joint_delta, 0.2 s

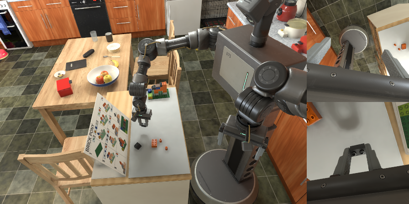R joints 86 22 -119 83 -60 0 -84, 554 -212 74, 1 0 -100, 83 -55 1, 30. L joints 153 51 -121 135 -80 41 -154, 351 340 462, 0 0 -100, 64 -77 0, 110. Torso joints 880. Base. Camera 701 633 1078, -19 -70 -69, -94 33 -8

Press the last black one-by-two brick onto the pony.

R516582510604485469604471 L501500500499498501498500 T499 B500500500
